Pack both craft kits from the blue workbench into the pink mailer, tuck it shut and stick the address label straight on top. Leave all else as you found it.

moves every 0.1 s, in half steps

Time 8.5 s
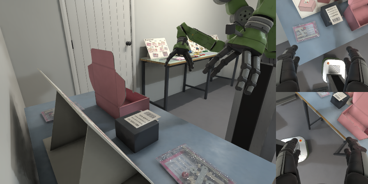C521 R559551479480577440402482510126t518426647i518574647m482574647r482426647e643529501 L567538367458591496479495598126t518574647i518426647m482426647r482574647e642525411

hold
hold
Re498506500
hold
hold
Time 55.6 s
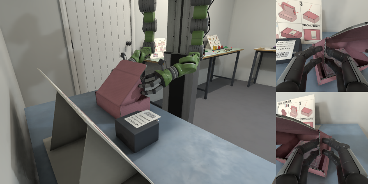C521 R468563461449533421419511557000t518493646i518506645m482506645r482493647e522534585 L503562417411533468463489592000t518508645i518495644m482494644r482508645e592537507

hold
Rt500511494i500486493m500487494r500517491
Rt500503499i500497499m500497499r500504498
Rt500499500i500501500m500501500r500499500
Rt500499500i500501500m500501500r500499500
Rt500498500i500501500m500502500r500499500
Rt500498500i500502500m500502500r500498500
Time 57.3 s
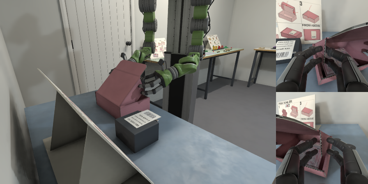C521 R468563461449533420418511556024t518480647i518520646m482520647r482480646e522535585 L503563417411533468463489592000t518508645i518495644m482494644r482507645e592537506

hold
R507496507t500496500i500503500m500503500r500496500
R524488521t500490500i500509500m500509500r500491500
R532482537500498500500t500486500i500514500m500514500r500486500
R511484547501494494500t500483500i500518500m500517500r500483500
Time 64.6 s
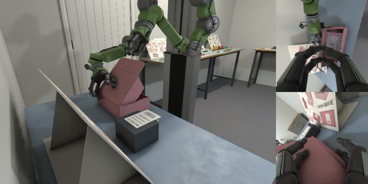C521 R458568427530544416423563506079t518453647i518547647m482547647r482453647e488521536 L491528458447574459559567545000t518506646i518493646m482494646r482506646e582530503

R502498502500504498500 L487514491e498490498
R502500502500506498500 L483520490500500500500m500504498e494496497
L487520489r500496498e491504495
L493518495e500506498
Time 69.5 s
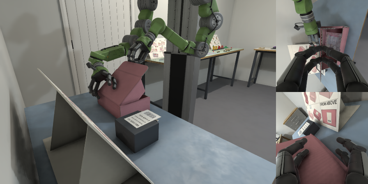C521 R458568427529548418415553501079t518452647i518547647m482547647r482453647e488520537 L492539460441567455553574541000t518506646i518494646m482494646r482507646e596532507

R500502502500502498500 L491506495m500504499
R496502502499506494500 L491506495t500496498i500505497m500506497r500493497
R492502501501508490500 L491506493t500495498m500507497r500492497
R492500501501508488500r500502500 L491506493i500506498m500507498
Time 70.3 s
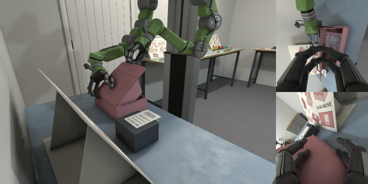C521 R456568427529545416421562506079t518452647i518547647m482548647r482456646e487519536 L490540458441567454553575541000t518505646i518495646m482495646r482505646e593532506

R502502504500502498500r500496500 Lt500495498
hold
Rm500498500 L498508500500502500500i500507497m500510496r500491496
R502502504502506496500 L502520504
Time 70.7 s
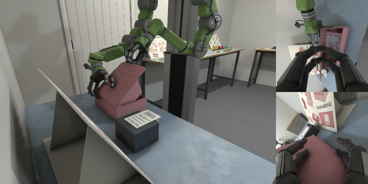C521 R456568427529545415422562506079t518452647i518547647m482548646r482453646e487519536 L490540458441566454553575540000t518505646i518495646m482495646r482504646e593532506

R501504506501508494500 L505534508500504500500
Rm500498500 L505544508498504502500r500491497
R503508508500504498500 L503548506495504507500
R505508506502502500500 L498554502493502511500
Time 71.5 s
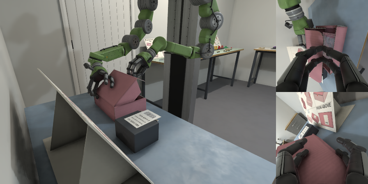C521 R455568428527546416420560507079t518453647i518547647m482547647r482452646e487520537 L490557458433555450545583532000t518506646i518496645m482496646r482505647e605534510

R509508505500500502500 L485544492
R511508505501498506500 L483544490t500493497i500507497m500510496r500489495
R511508505501496508500 L483542490502502500500t500492497i500509496m500511495r500487494
R511508505501494508500m500498500r500502501 L483538488502502498500t500491496i500511495m500513494r500485493
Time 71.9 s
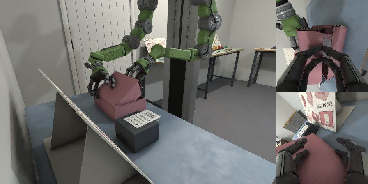C521 R456568428527548416417556505079t518453647i518547647m482547647r482452646e488520537 L486566456432555451544584532000t518506647i518495646m482496646r482506647e603535509

R511508505501496508500 L485532488504500496500t500490495i500512494m500514493r500484492
R509506505501498506500 L489518493t500489495i500513494m500515493r500482492
Rm500499500 Li500514493m500517492r500481491
Lt500488494i500516492m500518491r500480490
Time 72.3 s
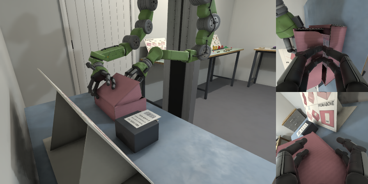C521 R457568428527549417415553503079t518452647i518547647m482547647r482452647e489520537 L485570455433556451545583533000t518506647i518495646m482496646r482506647e600536509

Rr500502500 L500500500t500487494i500517492m500519490r500479489
R506506503 Lt500493497i500508497m500510496r500488495
R508506503500498502500 L500500500498502500500t500497498i500502499m500505498r500494497
R509508505501496506500 Lt500498498m500504498
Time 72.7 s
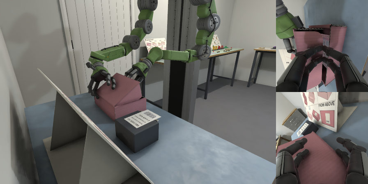C521 R457568428528548417415552502079t518452647i518547647m482547647r482453647e489520537 L485570455433556451546583533000t518506647i518494646m482495647r482507648e600536509

R509510505503496508500 L502500500
R511512507503496510500 L500500500i500502499
R511510507501496510500m500499500 L500502500m500503498r500494497
R511512507501496510500r500501500
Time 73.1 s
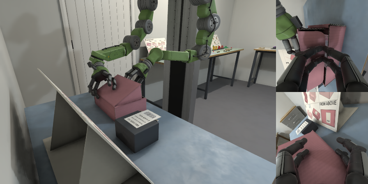C521 R457569428526550418412548501079t518452647i518547647m482547647r482453647e489521538 L485571455433556451546583533000t518507646i518495645m482496646r482508647e600536509

R511512507501496510500 L500500500
R509512507501496510500 L500500500
R509514507 Lt500497498r500494497
Rm500500501 L498498500i500501499
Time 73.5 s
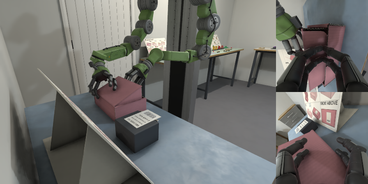C521 R458569428525551418410544500079t518452647i518547647m482547647r482453647e490521538 L485571455433556451546583532000t518508646i518495645m482496646r482508647e601536509

Lm500502499
R507510505 Lt500497499r500495498
Rm500499500
R509512505503496506500 L502494504i500501500
R509512507503496508500m500499499 L509492507i500501500m500501499
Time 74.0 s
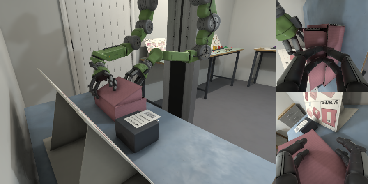C521 R458569428525552418410543499079t518452647i518547647m482547647r482453647e490521538 L485571455433556451546583533000t518508646i518495645m482496645r482508647e601536509

R511514507502494514500r500500499 L513490511i500500501
R513516507500494518500 L513488511i500501500
R513514507500494520500 L520490516t500498499i500501500r500496498
R511514507500494522500r500502501 L526488517i500501499
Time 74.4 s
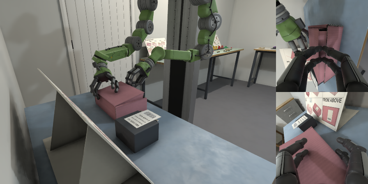C521 R459571429523554419406534497079t518452647i518547647m482547646r482452646e492522539 L488570457433556451545583532000t518507646i518494646m482494646r482507647e604535510

R511512505499494524500 L526488519t500498499
R509512505499494524500 L524488517i500502499
R509512505500496520500 L520492514
R506510503500498516500 L513492511
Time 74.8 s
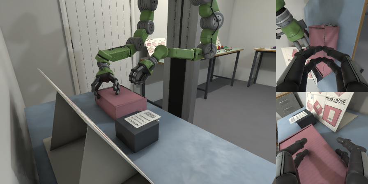C521 R460572429517556419402519493079t518452647i518547647m482547646r482452646e495524541 L493567461433556451546583532000t518507646i518494645m482494646r482507646e610534511

hold
L502498502t500497499
R504516504502498504500r500502501
hold
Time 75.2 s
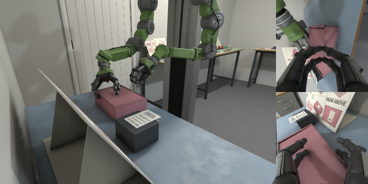C521 R460572429516556419402517492079t518452647i518547647m482547646r482452646e496524541 L494567461433556451545583532000t518507646i518494645m482494646r482507646e611534511

hold
R507496505t500502500i500497500m500497500r500504501 L514498476t500498499
R505474508503498506500t500504499i500495500m500494500r500506500 L527496449498500502500t500503500i500497500m500497500r500502499
R494456521503488510500r500505500 L544496421t500512501i500488501m500486501r500513500
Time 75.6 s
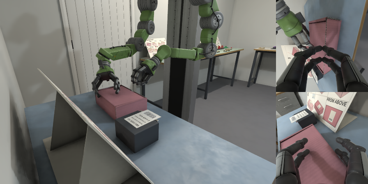C521 R461569430516558420402515491073t518455647i518544647m482544646r482456647e496524542 L497567454432555451545583532000t518508646i518492645m482493646r482508646e611534513

R482448538506474513500t500504500i500495500m500501500r500505500 L556494403496498504500t500517501i500483501m500480501r500519501
R472466559508462517500t500505500i500495500m500503500r500505500 L563492393497498506500i500485501r500517501
R467482568510456521500i500495500r500505500 L562496389495496507500m500491500r500509500
R467492566512456519500t500505500i500495500r500505500 L560500385493496507500r500503500
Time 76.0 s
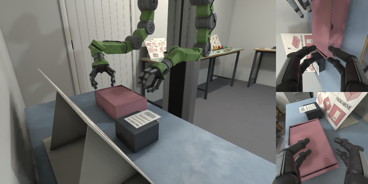C521 R456564442528565430406504466063t518460646i518539647m482545646r482461647e492522543 L509566431431551449541586531031t518524647i518476647m482475646r482525647e606533520

R470494558512460517500t500505500i500495500r500505500 L558508383493496507500i500499500
R477496543509470513500t500505500i500495500r500505500 L553516379493496507500m500501500r500499500
R487496530505480510500t500505500i500495500r500505500 L545524380495496507500t500499500
R494496517502488504500t500505500i500495500r500505500 L538526385495496507500i500501500
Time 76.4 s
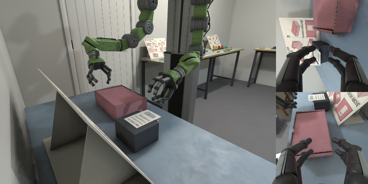C521 R451563451535571439414499449051t518466646i518533647m482546646r482467647e486518542 L519569406429545446535589528032t518524647i518476647m482476646r482525647e595537514

Rt500505500i500495500r500505500 L529528398m500501500r500499500
Rt500505500i500495500r500505500 L522522421498498502500
Rt500505500i500495500r500505500 L514514446m500501500r500499500
Rt500505500i500495500r500505500 L507508475r500499500
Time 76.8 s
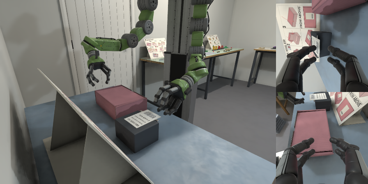C521 R451563451536571440414499448039t518473646i518528647m482546646r482472647e485518542 L523573391428542445533591527030t518523647i518477647m482476646r482524647e590538500

Rt500505500i500495500r500505500
Rt500505500i500495500r500505500
Rt500505500i500495500r500505500
Rt500505500i500495500r500505500
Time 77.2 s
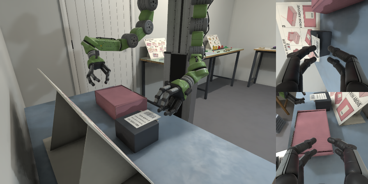C521 R451563451536571440415499448027t518479646i518522647m482546646r482478647e485518542 L523573391429543444533590527030t518523647i518477647m482477646r482523647e590537499

Rt500505500i500495500r500505500
Rt500505500i500495500r500505500
R502500500t500505500i500495500r500505500 L500500502498500500500
Rt500504500i500495500r500505500
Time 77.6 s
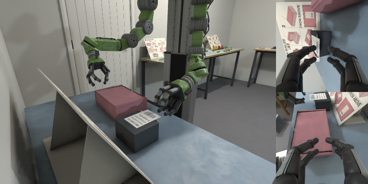C521 R451563450536571440415499448015t518485646i518516647m482546646r482484647e485518541 L523574390429542444533591526030t518523647i518477647m482477646r482523647e590537499

R502498502t500504500i500495500r500505500
Rt500504500i500495500r500506500
Rt500502499i500496498m500495500r500504498
Rt500507497i500488495m500485499r500512495
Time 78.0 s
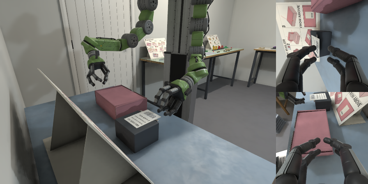C521 R452563451536571440414499448006t518489646i518511646m482544646r482490646e486518542 L523574390429542444533591526030t518523647i518477647m482477646r482523647e590538500

Rt500501500i500498500m500497500r500501500
Rm500495500
Rt500498502m500495501
Ri500502501m500495500
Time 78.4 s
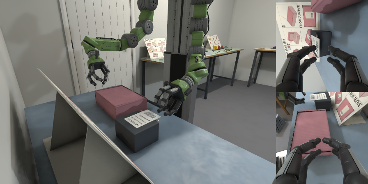C521 R452563451536571440414499448003t518490646i518509646m482535647r482491646e485518542 L523574390429542444533591526030t518523647i518477647m482477646r482523647e590538500

Rm500495500
Rm500495500
hold
Rm500495500
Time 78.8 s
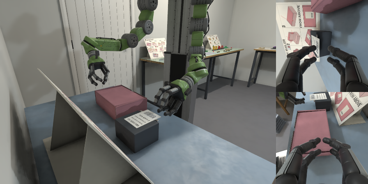C521 R452563451536571440414499448004t518490647i518510646m482530646r482490646e485518542 L523574390429542444533591526030t518523647i518477647m482477646r482523647e590538500

Rm500495500
Rm500495500
Rm500495500
Rm500495500 L498498498t500495500i500504500m500503500r500496500
